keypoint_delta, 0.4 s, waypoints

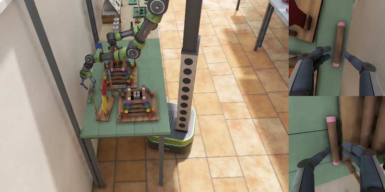R -312 1328 1786, 0 97 -26, 2 -26 -97, 29, tips 0 -24 145, 12 23 146, -12 23 146. L -474 1307 1421, 12 95 -30, -99 10 -7, 30, tips 0 24 146, 12 -23 147, -12 -23 147. Base. Camera 2203, -3 71 71, 100 4 0

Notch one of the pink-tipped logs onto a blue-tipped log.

R500500500t500500500i500500500m500500500 L501524499503500502494501500t500500500i500500500m500500500 B500500500
